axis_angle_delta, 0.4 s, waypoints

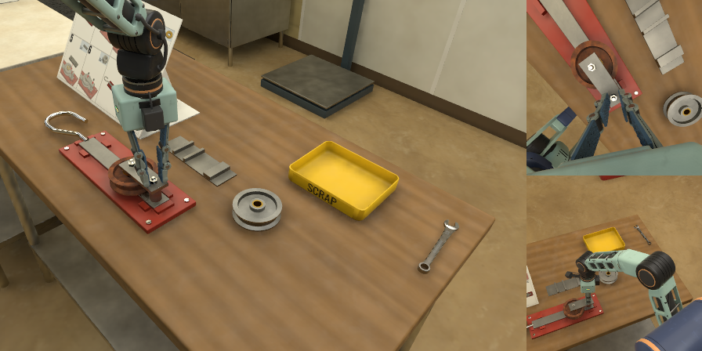R 469 191 85, -1 0 -100, 95 -31 -1, 22. Base. Camera 129 -385 619, 58 51 -63, 69 -72 6

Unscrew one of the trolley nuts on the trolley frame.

position: -0.1 0.0 0.0; rotation: -0.02 0.00 -1.00 20.2; gripper: 0.1
base: 0.0 0.0 0.0
